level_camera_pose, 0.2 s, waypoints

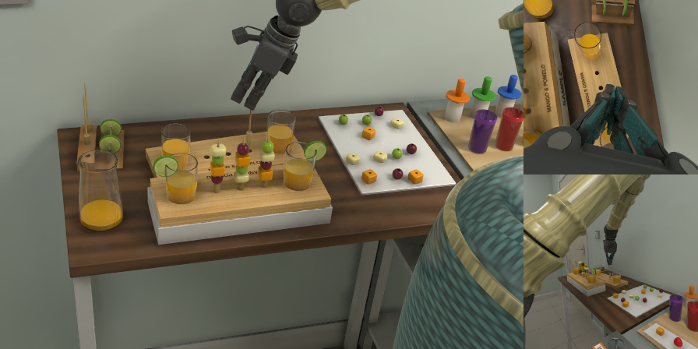R 26 805 1350, -37 93 6, 17 0 99, 2. Base. Camera 955, 4 59 80, 100 -7 0
R506701587463593506517500599002 B500500500

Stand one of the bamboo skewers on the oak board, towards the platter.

R507703587463593506517500599000
